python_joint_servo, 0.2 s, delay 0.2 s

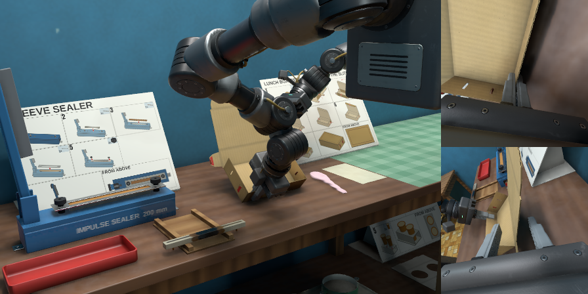R joints 73 33 -98 71 -27 36 61, 614 -107 164, 3 85 -52, 98 -12 -15, 50. L joints 71 9 -124 101 -48 -64 77, 494 69 23, 64 -7 -77, -76 10 -64, 1. Torso joints 814. Base. Camera -427 885 498, 76 -59 -27, -62 -79 -4
right.servo_j([1.275, 0.572, -1.713, 1.238, -0.474, 0.620, 1.059])
right.gripper.move(0.050)
left.servo_j([1.241, 0.149, -2.160, 1.762, -0.836, -1.124, 1.342])
left.gripper.move(0.001)
torso.move(0.814)
base.move(0.000, 0.000, 0.000)

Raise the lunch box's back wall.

right.servo_j([1.248, 0.537, -1.730, 1.226, -0.452, 0.545, 1.015])
right.gripper.move(0.009)
left.servo_j([1.276, 0.157, -2.062, 1.702, -0.962, -0.853, 1.337])
left.gripper.move(0.000)
